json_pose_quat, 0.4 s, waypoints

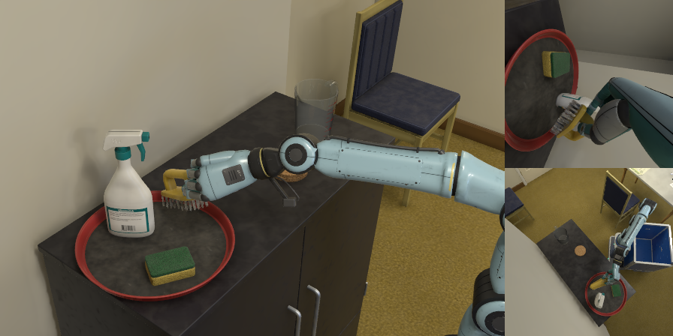R 522 568 145, 71 47 -52, -54 84 3, 9, tips 20 37 148, 18 74 149, 8 53 75, -12 51 66, -26 50 60. Camera -575 611 986, 80 -12 -59, -13 -99 2
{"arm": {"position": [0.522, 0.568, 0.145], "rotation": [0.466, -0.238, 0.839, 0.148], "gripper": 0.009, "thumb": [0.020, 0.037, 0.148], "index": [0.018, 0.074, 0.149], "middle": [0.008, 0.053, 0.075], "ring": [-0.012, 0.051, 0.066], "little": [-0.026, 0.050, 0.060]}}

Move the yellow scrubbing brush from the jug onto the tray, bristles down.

{"arm": {"position": [0.514, 0.570, 0.109], "rotation": [0.472, -0.246, 0.833, 0.150], "gripper": 0.000, "thumb": [0.020, 0.061, 0.140], "index": [0.022, 0.050, 0.140], "middle": [0.008, 0.053, 0.074], "ring": [-0.013, 0.051, 0.066], "little": [-0.026, 0.049, 0.061]}}
